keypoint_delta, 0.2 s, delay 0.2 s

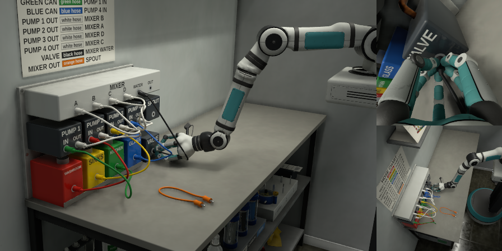R -96 599 1620, -93 30 22, 21 90 -37, 11, tips 0 -12 145, 15 -3 145, 9 13 146, -9 10 146, -10 -3 145. Base. Camera 641, 1 29 96, 100 -3 0

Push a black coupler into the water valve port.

R496511508494475499494494495t500523483i467509473m479470471r521473471l532510471 B500500500
